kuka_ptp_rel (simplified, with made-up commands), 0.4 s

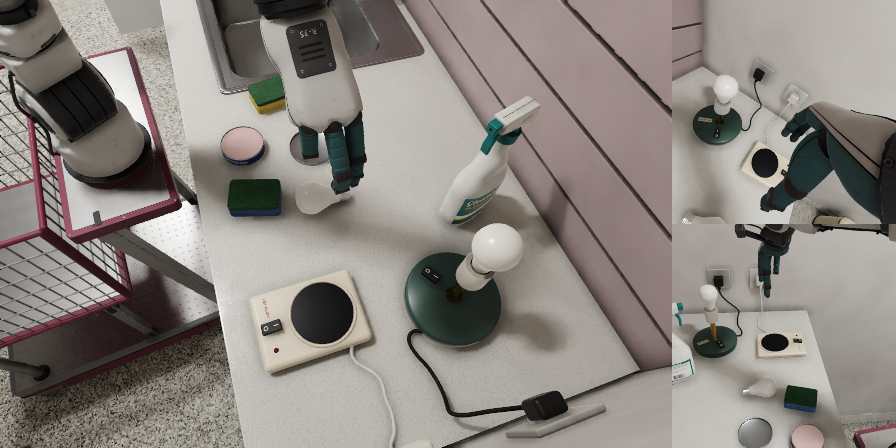R joints 64 4 18 95 -26 61 58, 591 -520 318, 5 10 -99, -9 -99 -11, 84, tips 15 -3 125, 24 96 125, 6 97 125, -10 40 66. Camera 471 -779 657, 22 42 -88, 91 -41 3

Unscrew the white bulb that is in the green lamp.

PTP_REL {A1 -6.75, A2 14.27, A3 -0.08, A4 -15.33, A5 -10.56, A6 8.16, A7 1.90}
GRIP(83.9)
